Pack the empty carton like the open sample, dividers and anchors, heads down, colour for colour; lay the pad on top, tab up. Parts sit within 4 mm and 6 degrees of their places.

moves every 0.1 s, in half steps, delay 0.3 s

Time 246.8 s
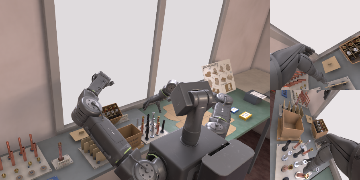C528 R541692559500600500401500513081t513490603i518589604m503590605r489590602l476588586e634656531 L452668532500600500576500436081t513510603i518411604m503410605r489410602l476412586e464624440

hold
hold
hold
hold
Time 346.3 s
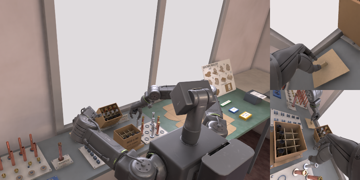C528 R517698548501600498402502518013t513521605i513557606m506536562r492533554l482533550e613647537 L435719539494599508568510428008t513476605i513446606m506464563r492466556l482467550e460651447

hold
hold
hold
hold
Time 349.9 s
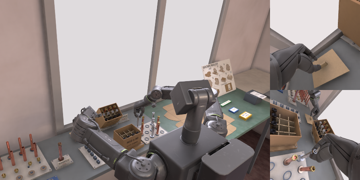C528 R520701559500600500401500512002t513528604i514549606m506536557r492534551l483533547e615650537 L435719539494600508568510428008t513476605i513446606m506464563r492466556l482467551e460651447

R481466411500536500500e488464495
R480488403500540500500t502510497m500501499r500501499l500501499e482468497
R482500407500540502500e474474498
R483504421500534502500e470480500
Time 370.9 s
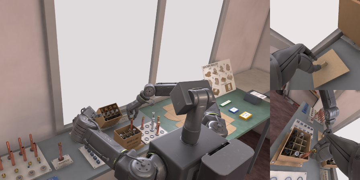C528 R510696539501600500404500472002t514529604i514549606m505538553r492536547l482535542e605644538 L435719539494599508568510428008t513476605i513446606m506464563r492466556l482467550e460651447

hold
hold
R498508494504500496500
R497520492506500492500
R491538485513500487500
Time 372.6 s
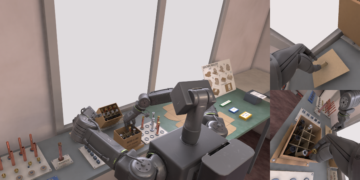C528 R508712537511599509405513473005t514527605i514551606m506538553r492536547l482535542e597646538 L435719539494599508568510428008t513476605i513446606m506464563r492466556l482467550e460651447

hold
Rt500495500
R502498498
R504490500t500494501
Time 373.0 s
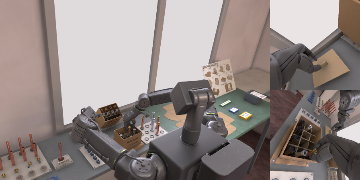C528 R508712537511599509405513473007t514527604i514554606m506538553r492536547l482535542e597646538 L435719539494599508568510428008t513476605i513446606m506464563r492466556l482467550e460651447

R508478502
R508456504t500494501m500500501
R510440507t499492501i500503500m500500502r500499501l500499501
R515434515498506502500t498492500i499503499m500499504
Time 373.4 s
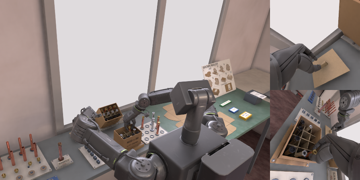C528 R508712537511599509405513473008t515525604i514554606m506538553r492536547l482535542e597646538 L435719539494600508568510428008t513476605i513446606m506464563r492466556l482467550e460651447

R524438530498514506500t497493500m500500505r500498505l500499503
R541454553496528508500t498501500i499501500m500500505r500499503e550490497
R556468572493538512500t499504500m500500504r500498503l501499505e566498496
R569484586493544514500t500505500m500499503r500500504e572504494
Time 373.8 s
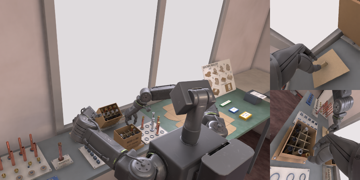C528 R510703539510599509404512474017t514518605i514556605m506537556r492535548l482534543e600643537 L435719539494599508568510428008t513476605i513446606m506464563r492466556l482467550e460651447

R574494593493544514500m500499502r500500504l500499503e573510492
R571506589495538510500
R561514576496530508500m500500501l500500501
R545520555498518504500r500500501
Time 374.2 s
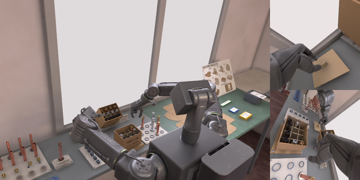C528 R519698551505600503400505495014t513521605i513557606m506537561r492534553l482533548e610642537 L435719539494599508568510428008t513476605i513446606m506464563r492466556l482467550e460651447

R528518536500510502500
R515512519
hold
hold
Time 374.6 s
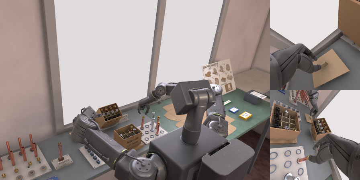C528 R528700564501600500401501511013t513521605i513557606m506536562r492534555l482533550e620645536 L435719539494599508568510428008t513476605i513446606m506464563r492466556l482467550e460651447

R500498496500500500500
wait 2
R500510498
R500524498
R500538498
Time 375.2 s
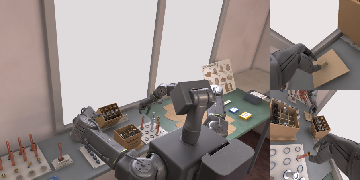C528 R530701565501600500401501512013t513521605i513557606m506536562r492534556l482533550e620646536 L435719539494599508568510428008t513476605i513446606m506464563r492466556l482467550e460651447

R500544498
R500538498
R500530496
hold
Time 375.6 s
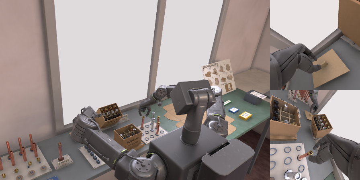C528 R530706566501600500401501512013t513521605i513557606m506536562r492534556l482533550e620647536 L435719539494599508568510428008t513476605i513446606m506464563r492466556l482467550e460651447

hold
hold
Rt500503500i500496500
Rt500505500i500494500
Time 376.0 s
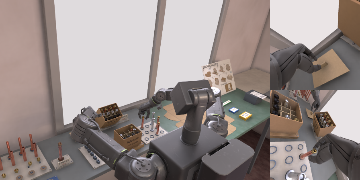C528 R530710565501600500401501512013t513521605i513557606m506536562r492534556l482533550e620650536 L435719539494599508568510428008t513476605i513446606m506464563r492466556l482467550e460651447

Ri500494500
Rt499505500i500493500
Rt500504500i501493500
Ri501496500
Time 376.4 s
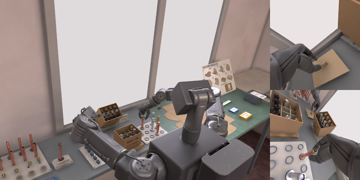C528 R530711565501600500401501512007t513525605i513553606m506536562r492534556l482533550e620650536 L435719539494599508568510428008t513476605i513446606m506464563r492466556l482467550e460651447

Rt501504499i501494498
Rt501509497i501490496m500500498r500500498l500500498
R500498498t501511496i501489495m500500497l501500498
R500484498t501512496i502489496r500500497
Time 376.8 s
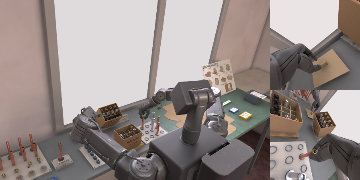C528 R529710565501600500401501512004t513527605i514549607m506536562r492534556l482533550e620650536 L435719539494599508568510428008t513476605i513446606m506464563r492466556l482467550e460651447

R500464496m500500497l501500498
R500428496t501511497r500500498e502470496
R498400496m500500497r500500498l500500498e502460494
R493382490500498500500e498456494
R483384477500494500500m500500497r500500498l500500498e490460495
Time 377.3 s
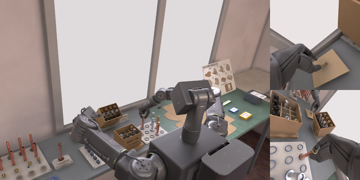C528 R530709566501600500401501512002t513528604i513548606m506537559r492534553l483533547e620649536 L435719539494600508568510428008t513476605i513446606m506464563r492466556l482467550e460651447

R469406458500486500500e478466499
R454434439500478500500m500500498r500500498l500501498e466472502
R437464416500470500500e449482507
R426486403500466500500e439488508
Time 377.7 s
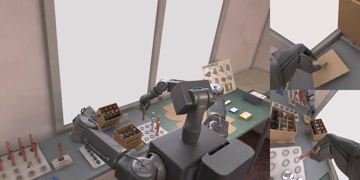C528 R529692564500600500401500511002t513528604i514548606m506537556r492534551l482533545e620642535 L435719539494599508568510428008t513476605i513446606m506464563r492466556l482467550e460651447

R420500397500464500500m500501499r499501499l500501499e433492508
R422506399500464500500e427496508
R433504412500470500500e436496504
R446504427498474500500
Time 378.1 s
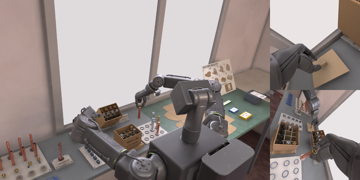C528 R519684553501600500400501496002t513528604i514548606m506537554r492534549l482534543e614638536 L435719539494599508568510428008t513476605i513446606m506464563r492466556l482467551e460651447

R463502448498482500500r500501499
R476500466500488502500
R487500481500494502500
R495500488
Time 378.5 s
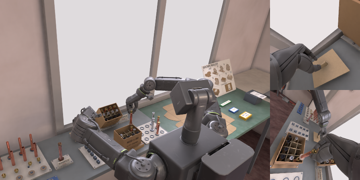C528 R508685538501600501402501478003t513528604i514548606m506538553r491534548l482535543e603637536 L435719539494600508568510428008t513476605i513446606m506464563r492466556l482467550e460651447

hold
R500498496
hold
hold
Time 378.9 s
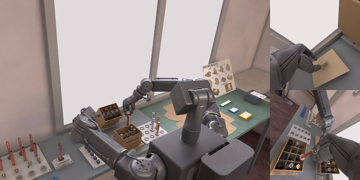C528 R504685534500600500404500473003t513528604i514548606m506538553r491535547l482535543e600638536 L435719539494599508568510428008t513476605i513446606m506464563r492466556l482467551e460651447

R500510498
R500524498
R500540500
R500546502
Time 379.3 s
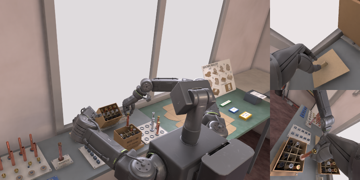C528 R504685533500600500404500473003t513528604i514548606m506538553r491535547l482535543e600638536 L435719539494599508568510428008t513476605i513446606m506464563r492466556l482467550e460651447

R500546502
R500540500
R500530500e490510501
R500522498
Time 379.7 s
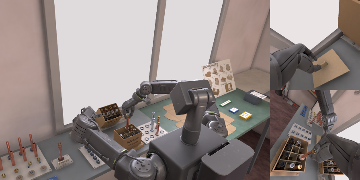C528 R504691534500600500404500472003t513528604i514548606m506538553r491535547l482535543e600640537 L435719539494599508568510428008t513476605i513446606m506464563r492466556l482467550e460651447

R500512498
hold
hold
hold
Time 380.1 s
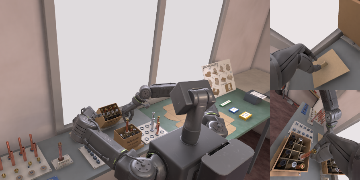C528 R504697534500600500404500472003t513528604i514548606m506538553r491535547l482535543e599643537 L435719539494599508568510428008t513476605i513446606m506464563r492466556l482467550e460651447

R502510498
R502522496
R504544496
R502558496t502511497r500501500
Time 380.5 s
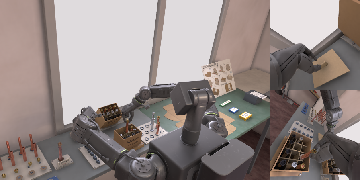C528 R504698534500600500404500473003t513528604i514548606m506538553r491535547l482535543e599643537 L435719539494599508568510428008t513476605i513446606m506464563r492466556l482467550e460651447

R502562496
R502554498
R502540498
R502526498t501508498i501491498
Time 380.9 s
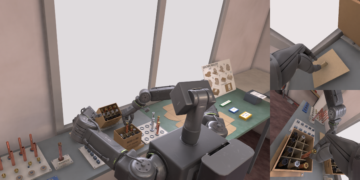C528 R504704534500600500404500473003t513528604i514548606m506538553r491535547l482535543e599646538 L435719539494599508568510428008t513476605i513446606m506464563r492466556l482467550e460651447

R500514496t500503499i500497499
Rt500499500i500500499
Rt500499500i500501500
Rt500498500i500502500
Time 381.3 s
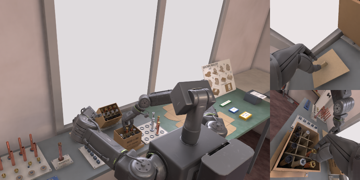C528 R504712534500600500404500473003t513528605i513549606m506538553r492536547l482535543e598650538 L435719539494599508568510428008t513476605i513446606m506464563r492466556l482467550e460651447

Rt500498500i500503500
R502498498t500497500i500504500
hold
hold
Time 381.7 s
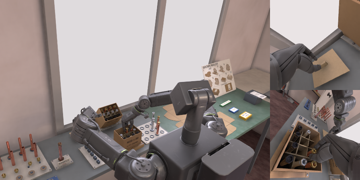C528 R504713534500600500404500473005t513526605i513550606m506538553r492536547l482535543e598650538 L435719539494599508568510428008t513476605i513446606m506464563r492466556l482467550e460651447

hold
R500496498e494496500
R500482498e494490500
R500466498e500480498
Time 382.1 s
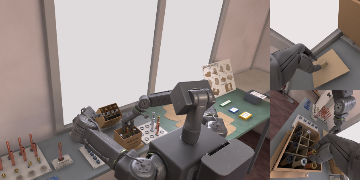C528 R504712534500600500404500473010t513523605i513554606m506538553r492536547l482535543e598650538 L435719539494599508568510428008t513476605i513446606m506464563r492466556l482467550e460651447

R502446498
R508436500500502500500t500498500i499502500m500500501r500499501l500500501
R531436510500508500500t500497500i500504500m500501503r500500503l501498502
R561446520500516500500t500499500m500499506r500499504l500499503
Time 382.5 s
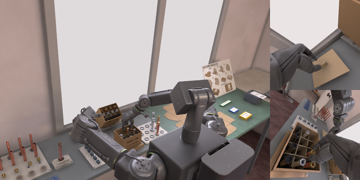C528 R504710534500600500404500473010t513523605i513554606m506538553r492536547l482535543e598648538 L435719539494599508568510428008t513476605i513446606m506464563r492466556l482467550e460651447

R594462532500524500500i500501500m500499503r500499502
R616476539500528500500m499499505r500498503l500499505e611492485
R628486544500532500500m499500504r500498503e624498476
R631492546500532498500i500500499m500499503e626506468
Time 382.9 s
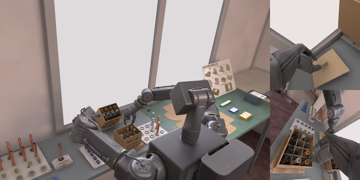C528 R508700536500600500403500476014t513521605i513557606m506538556r492535550l482533545e604644538 L435719539494600508568510428008t513476605i513446606m506464563r492466556l482467550e460651447

R631498546500532498500m500500502r500500502e621518461
R630504544498530498500e611526457
R616512539500526498500
R598518534500520498500r500501501
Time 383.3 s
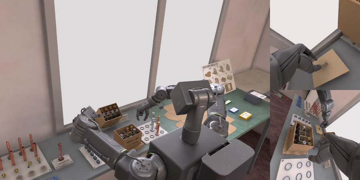C528 R528697543499600501400499493013t513522605i513557606m505536561r492533553l482532549e624643534 L435719539494599508568510428008t513476605i513446606m506464563r492466556l482467550e460651447

R569520524500512498500
R545518515
R524512505
hold
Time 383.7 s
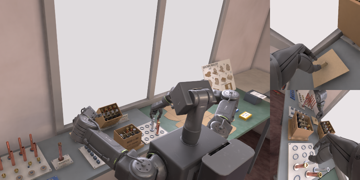C528 R548699550500600500400500509013t513522605i513557605m505537562r492533555l482532550e642648527 L435719539494599508568510428008t513476605i513446606m506464563r492466556l482467550e460651447

hold
hold
R500510498
R500524498
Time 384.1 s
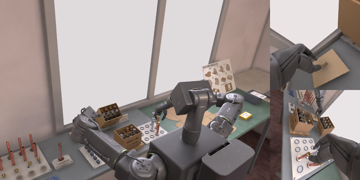C528 R554701552500600500401500511013t513522605i513557605m505537562r492534555l482532550e646650524 L435719539494599508568510428008t513476605i513446606m506464563r492466556l482467551e460651447

R500538498
R500544498
R498538498
R498528496
